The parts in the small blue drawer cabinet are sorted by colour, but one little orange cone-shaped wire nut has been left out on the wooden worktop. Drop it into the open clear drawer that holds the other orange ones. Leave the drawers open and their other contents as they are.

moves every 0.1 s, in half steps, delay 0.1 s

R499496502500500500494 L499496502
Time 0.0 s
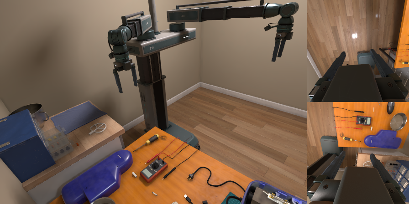C531 R457590438500600500425500434080e462527462 L665590485500600500425500434080e649527504

R480496501496508500500
R452496501489520500485
R425494500481532499500 L499496504
R406492497477540499476
R400490497477544499500
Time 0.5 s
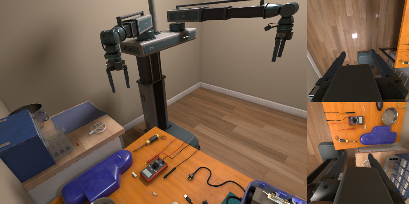C531 R442590437499599488412493453056e450527469 L665590485500600500425500434080e649527504

R398488496477544499492
R396486496477544499500
R397484498477546499491
R397482498476546501500
R398480496476544501491
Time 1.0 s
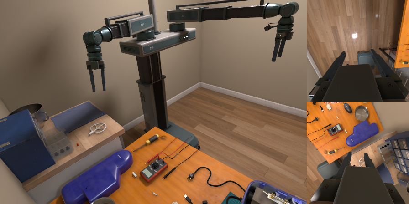C531 R415587436490594469401488495039e433527478 L665590485500600500425500434080e649527504

R396478496476544501500
R396478496476544501500
R397476498476546501500
R397474498477546499500
R402474498477542499500
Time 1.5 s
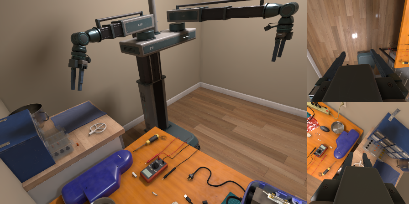C531 R387582435474586456408492539030e418527482 L665590485500600500425500434080e649527504

R409474496478540500500
R425478499482534502500
R442482499487526501500
R465488501491516501500
R484492502
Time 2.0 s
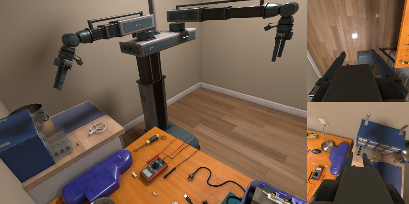C531 R368577434461579453423500563030e409527483 L665590485500600500425500434080e649527504

hold
hold
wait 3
R502496505
hold
R500496504
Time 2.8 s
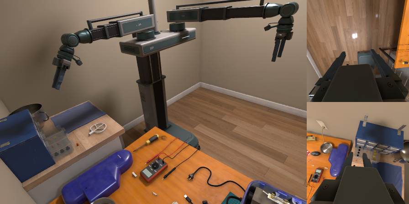C531 R368577434461579452423500564030e409527483 L665590485500600500425500434080e649527504

hold
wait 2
R500502504 L501502503
R500508504e500512500 L501508503e500512500
R499516502e500520500 L501516503e499520502
R499522502e500526500 L499524504e499526502
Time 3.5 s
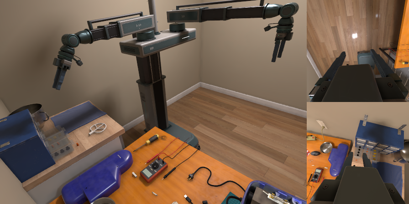C531 R368579434461579453423500564030e409530483 L665592485500600500425500434080e649530504

R501530503e500534500 L499532504e499534502
R501536503e500540500 L501538503e500540500
R501544503e499542497 L501544503e500542500
R499550502e495544496 L501550503e500544500
R499552502e495544496 L499554502e500544500
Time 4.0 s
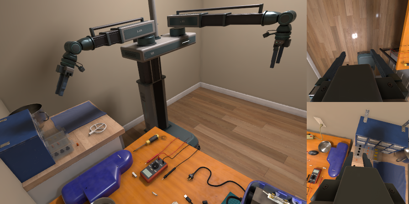C531 R368589434461579453423500564030e409541483 L665602485500600500425500434080e649541504

R499550504e497544497 L499554502e500544500
R500548504e498544499 L499554502e500544500
R501548503e498544499 L500556504e500544500
R501548503e498544499 L500554504e499544502
R501548503e500544500 L501554503e500544500
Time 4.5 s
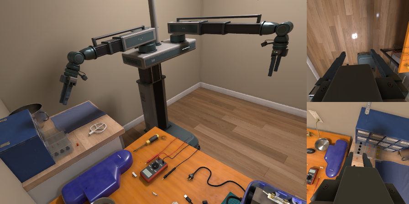C531 R368602434462580454423500564030e408553482 L665615485500600500425500434080e649553504

R501548503e500544500 L499554502e500544500
R499546502e500544500 L499554502e500544500
R499548504e498544499 L499554502e500544500
R499548504e498544499 L501554503e500544500
R501548503e498544499 L501554503e500544500
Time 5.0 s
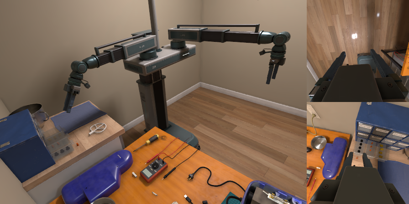C531 R368615434462580454423500564030e408566482 L665627485500600500425500434080e649566504

R501548503e498544499 L501554503e500544500
R501548503e498544499 L499556502e500544500
R499550502e498544499 L499556502e499544502
R499550502e498544499 L499556502e499544502
R501548503e498544499 L501556503e499544502
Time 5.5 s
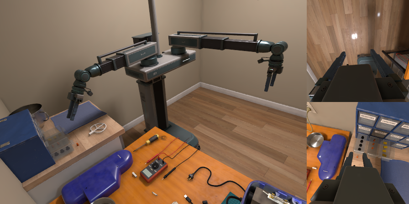C531 R368627434462580454423500564030e408578482 L665640485500600500425500434080e649578504

R501548503e500544500 L500556504e499544502
R501548503e500544500 L500556504e499544502
R499546502e500544500 L499554502e500544500
R499548502e498544499 L499556502e500544500
R499550504e498544499 L499556502e500544500
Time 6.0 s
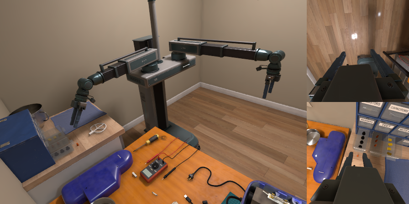C531 R368640434462580454423500564030e408591482 L665652485500600500425500434080e649591504

R500548504e498544499 L501554503e500544500
R501548503e500544500 L501554503e500544500
R501548503e500544500 L499554502e500544500
R499548502e498544499 L499554502e500544500
R499548502e498544499 L499556502e500544500
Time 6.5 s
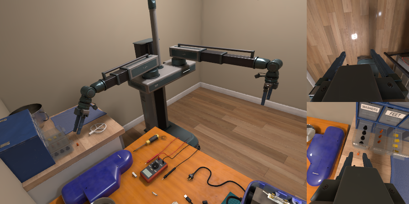C531 R368652434462580454423500564030e408603482 L665665485500600500425500434080e649603504

R499546502e500544500 L501552503e500544500
R501538503e503544503 L501546503e500544500
R501530503e504538506 L501536503e500538500
R499520502e501526503 L499524502e500526500
R499512502e500516500 L499512502e500516500
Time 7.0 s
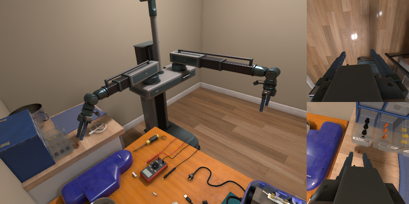C531 R368662434461579453423500564030e409613483 L665675485500600500425501434080e649613504

Re500506500 L499504502e500506500
Le500502500
hold
hold
R490498494
R480500486
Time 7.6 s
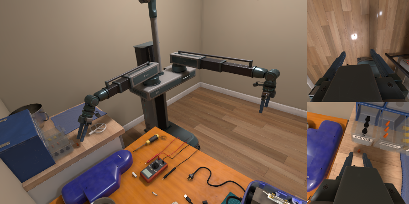C531 R368664434461579453423500564030e409614483 L665677485500600500425500434080e649614504

R481506484504500495500
R487514489510500491500
R491516494513500490500
R494516498513500490478
R497512501510500491500
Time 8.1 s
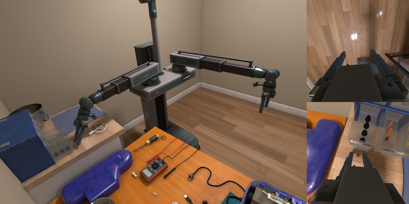C531 R364668431466584458423500564030e401615475 L665677485500600500425500434080e649615504

R499508502507500494500
R501502503505500498500
hold
hold
hold
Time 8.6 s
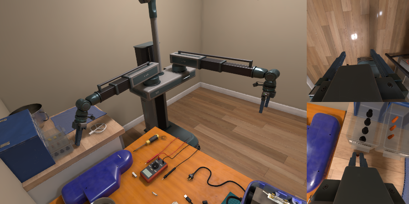C531 R364670431469587463423500564010e400615473 L665677485500600500425500434080e649615504

R499498502498500499497
hold
R499498502500500500500
hold
hold
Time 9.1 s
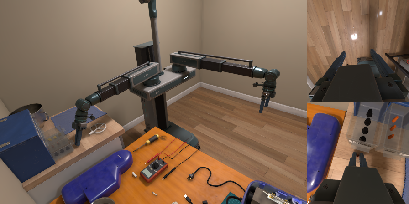C531 R364670431469588463423500564010e399615473 L665677485500600500425500434080e649615504

R505488509494500504500
R511482515488500508500
R509484514491500507500
hold
hold
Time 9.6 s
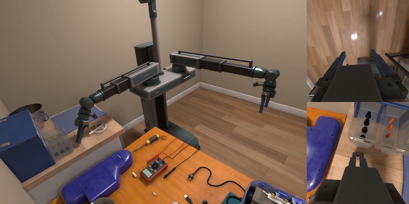C531 R365667432465584458423500564010e403615477 L665677485500600500425500434080e649615504

hold
R501496503
R501486503e500490500 L501488503e500490500
R499470502e500474500 L501472503e500474500
R499454502e502462501 L499454502e500462500
R499444502e503456503 L499444502e500456500
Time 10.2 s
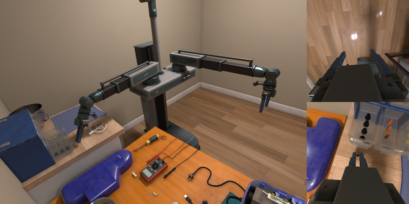C531 R365664432465584458423500564010e403610478 L665674485500600500425501434080e649610504

R501442503e504456506 L499442502e500456500
R501444503e503456503 L501442503e500456500
R499452502e499456497 L501450503e500456500
R499468502e496468494 L501464503e500468500
L499484502
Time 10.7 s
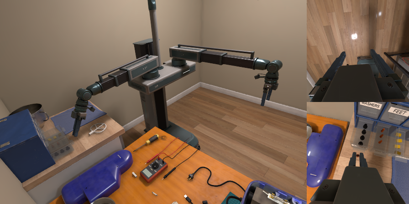C531 R365651432465584458423500564010e403598477 L665661485500600500425501434080e649598504

hold
hold
hold
hold
R478496506500504500500
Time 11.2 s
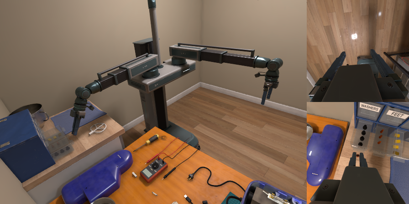C531 R365651432465584458423500564010e403598477 L665661485500600500425500434080e649598504

R453496510500508500500
R434496510500512500500
R424496513500514500500
R423496515500514500500
R426496514500514500500
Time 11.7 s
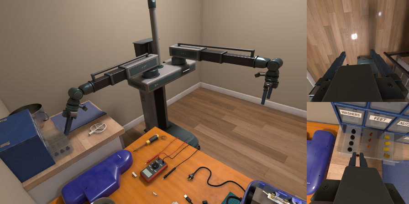C531 R350651435462584461429500571010e393598477 L665661485500600500425500434080e649598504

R437496512500512500500
R453496510499510502500
R476496506
hold
hold
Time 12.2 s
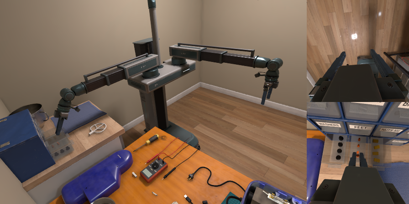C531 R338651437458584465435500576010e382598476 L665661485500600500425500434080e649598504

R501496503500500500500
R501498503 L501498503
R499508502e500510500 L501508503e500510500
R499524502e500526500 L501524503e500526500
R501536503e500538500 L499536502e500538500
R501534503e502538501 L499536502e500538500
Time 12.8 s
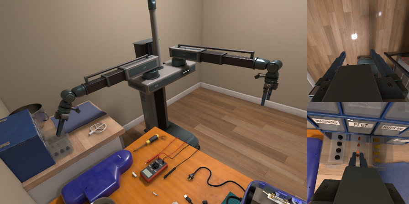C531 R338654437458584465435500576010e382600476 L665664485500600500425501434080e649600504

R501522503e500526500 L501524503e500526500
L501508503
hold
R499496502
hold
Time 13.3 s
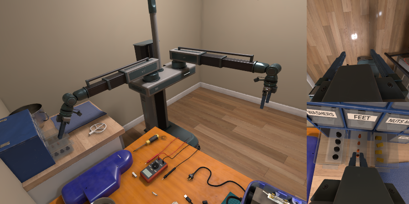C531 R338659437458584465435500576010e382606476 L665669485500600500425500434080e649606504

hold
R500512504508500490500
R500524504516500481500
R499526502520500478500
R501522503517500479500
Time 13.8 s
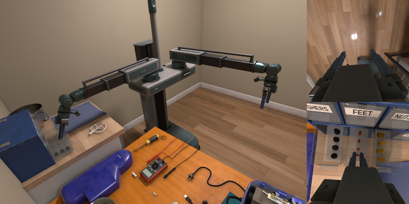C531 R338663437468591473435500576010e376606471 L665669485500600500425501434080e649606504

R501516503516500482500
R501510503511500487516
hold
hold
hold
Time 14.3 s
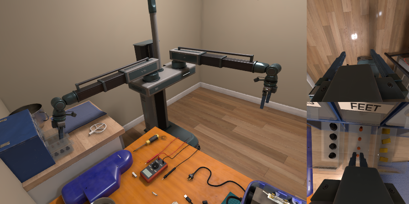C531 R338666437477596481435500576010e370606466 L665669485500600500425501434080e649606504

hold
hold
hold
hold
R501494503 L501494503
R501482503e500486500 L501484503e500486500
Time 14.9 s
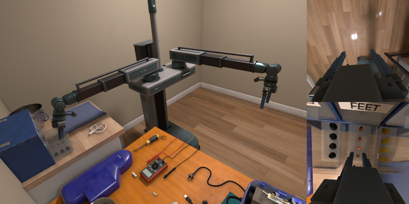C531 R338666437477595481435500576026e371606466 L665669485500600500425501434080e649606504

R501466503e500470500 L501466503e500470500
R499450502e502458501 L499452502e500458500
R499440502e505454504 L499440502e500454500
R501440503e505456504 L499440502e500456500
R501440503e503456503 L501440503e500456500
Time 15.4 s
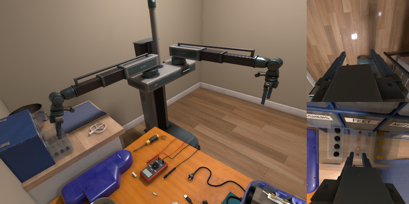C531 R338655437476595480435500576026e371595466 L664658485500600500425500434080e649595504

R501442503e500456500 L501440503e500456500
R501444503e500456500 L501442503e500456500
R499450502e497456497 L501448503e500456500
R499464502e493464495 L501462503e500464500
hold
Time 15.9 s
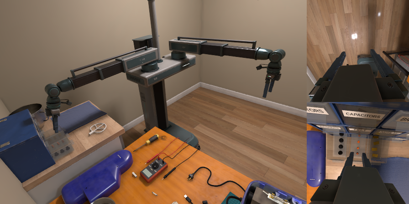C531 R338644437477595480435500576026e371585466 L665647485500600500425501434080e649585504

R501496503
hold
hold
hold
hold
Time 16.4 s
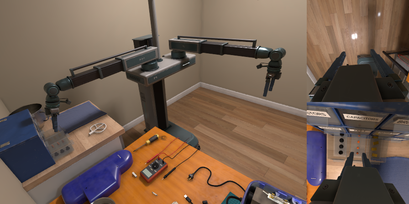C531 R338643437477595481435500576026e371583466 L665646485500600500425501434080e649583504

hold
hold
hold
hold
hold
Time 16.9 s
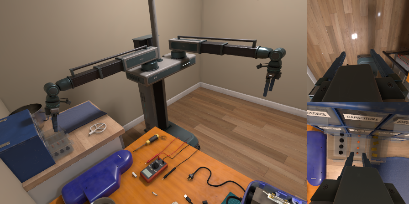C531 R338643437477595481435500576026e371583466 L665646485500600500425501434080e649583504

done
